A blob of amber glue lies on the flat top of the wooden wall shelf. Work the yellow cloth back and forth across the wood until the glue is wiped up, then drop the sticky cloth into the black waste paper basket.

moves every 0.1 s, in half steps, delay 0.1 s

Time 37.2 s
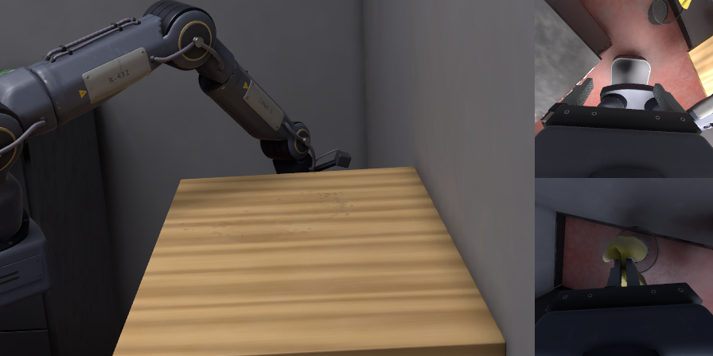C518 R519659627526594522529514405008e466548573 L402534630500600500569500428110e325488618

R500520500
hold
R499498501501498499500
hold
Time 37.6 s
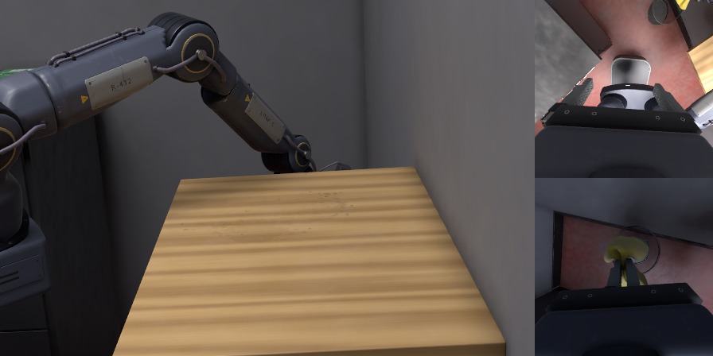C518 R520664627526594522529514405008e466553573 L402534630500600500569500428110e325488618

hold
R499496499
hold
hold
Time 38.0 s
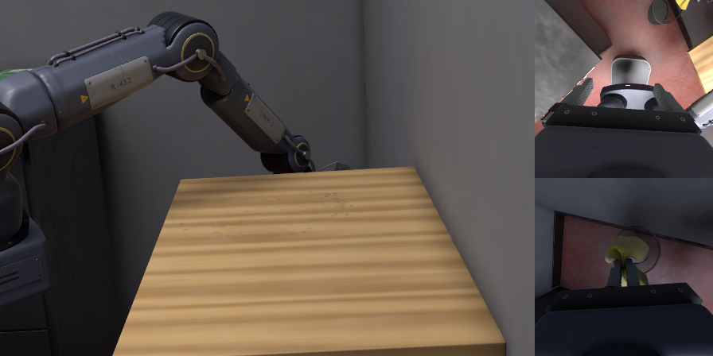C518 R519664627526594522530514406008e466553573 L402534630500600500569500428110e325488618

R500498500500500500540
R500498500500500500540
R499498499500500500540
R499498499500498500540
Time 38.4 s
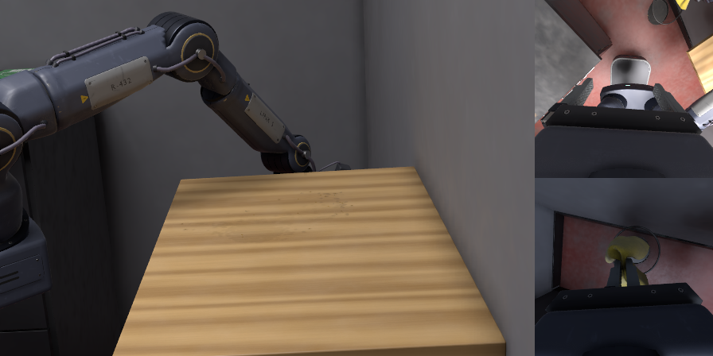C518 R520664627526594522530514406011e466553574 L402534630500600500569500428110e325488618

R499498499500498500540
R499498499500500500540
R497498500500500500540
R499498501501500499540
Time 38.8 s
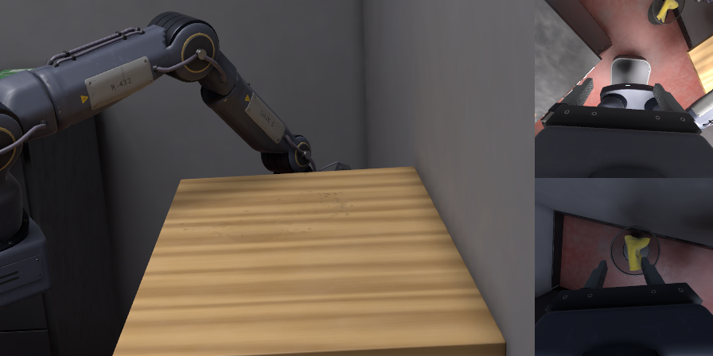C518 R519664627526594522530514406069e466553573 L402534630500600500569500428110e325488618

R500498500501500499534
hold
hold
hold
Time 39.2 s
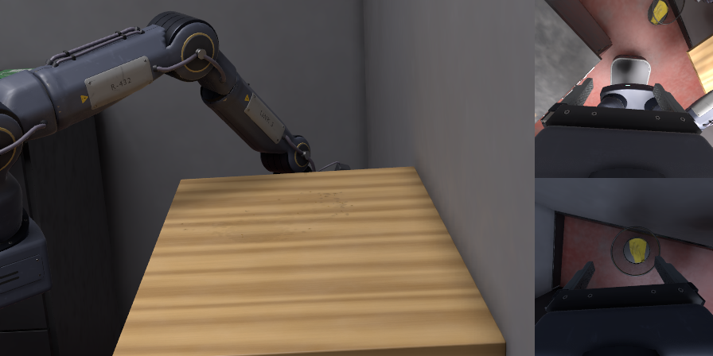C518 R520663627526594523530514406110e466553573 L402534630500600500569500428110e325488618

R499492499
R499480499
R497464500
R497448500
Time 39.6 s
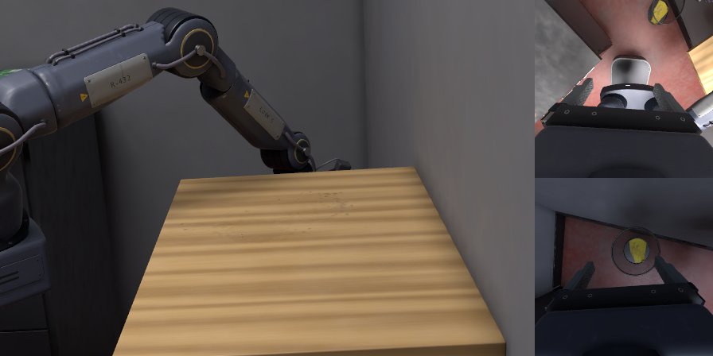C518 R520661627526594523530514406110e466551573 L402534630500600500569500428110e325488618

R499434499
R499426499
R499430499
R499442499e496466484
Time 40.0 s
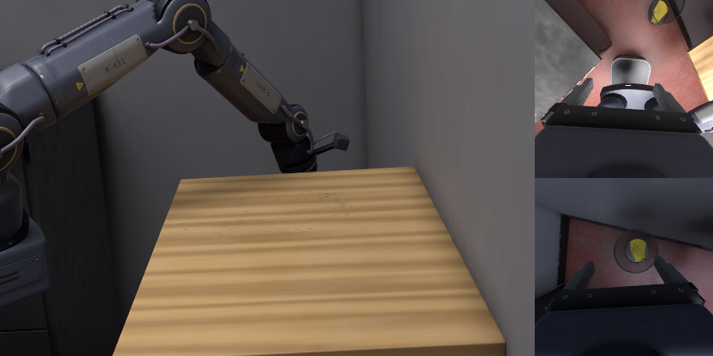C518 R519648627526594523530514406110e465542571 L402534630500600500569500428110e325488618

R499462499
R499480499
hold
hold
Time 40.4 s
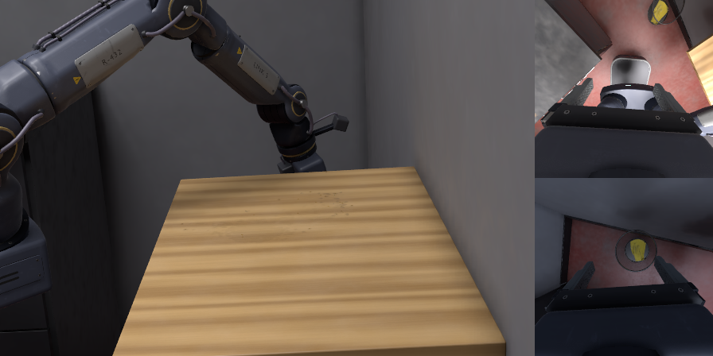C518 R519641627526594523530514406110e464536568 L402534630500600500569500428110e325488618

hold
hold
hold
hold
